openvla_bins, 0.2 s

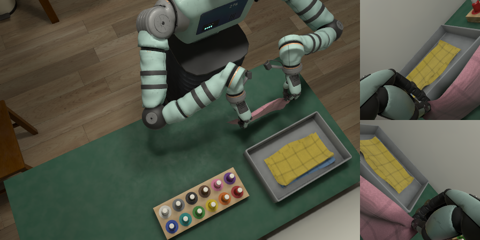R 220 0 1076, -1 36 93, 47 83 -31, 0, tips 15 44 100, 18 52 105, 4 46 103. L 400 -90 1119, -2 36 93, -47 -83 31, 0, tips 15 -39 102, 18 -47 106, 4 -37 100. Base. Camera 1152, 1 -36 -93

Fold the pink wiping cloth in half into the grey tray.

132 128 129 128 128 128 0 128 128 128 128 128 128 128 128 128 132 128 129 128 128 128 0 128 128 128 128 128 128 128 128 128 128 128 128
